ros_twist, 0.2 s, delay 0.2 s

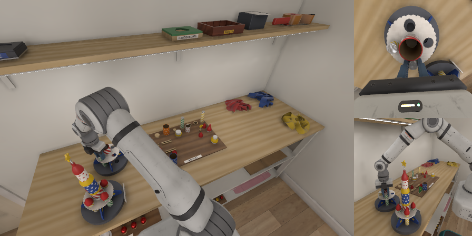R 601 295 895, 0 0 -100, -72 -70 0, 23. Camera 0 115 1586, 68 -31 -66, -42 -91 0

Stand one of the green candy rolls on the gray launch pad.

twist: {linear: {x: 0.000, y: 0.000, z: 0.000}, angular: {x: 0.00, y: 0.00, z: 0.00}}
gripper: {position: 0.018}
